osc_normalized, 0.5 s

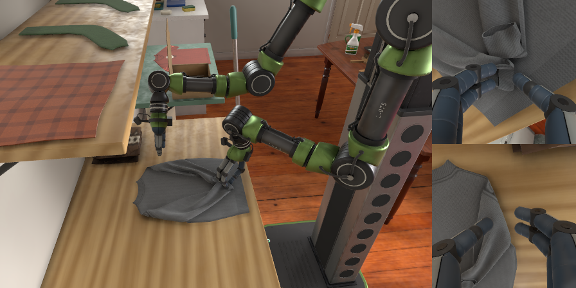R 618 -132 80, 9 0 -100, 0 -100 0, 27, tips 0 -23 145, 12 22 146, -12 21 146. L 388 14 32, 37 21 -91, -76 -50 -42, 21, tips 0 20 145, 12 -18 146, -12 -18 146. Base. Camera 503 767 784, -8 -78 -61, -99 11 -1

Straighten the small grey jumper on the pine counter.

[0.002, 0.019, -0.017, -0.011, 0.027, 0.000, 0.81, 0.000, 0.030, -0.009, 0.000, -0.017, -0.006, 0.000, -0.026, -0.006, -0.016, -0.011, 0.055, -0.021, -0.003, 0.014, 0.65, 0.000, -0.016, -0.001, 0.000, 0.007, -0.001, 0.000, 0.008, -0.001, 0.000, 0.000, 0.000]
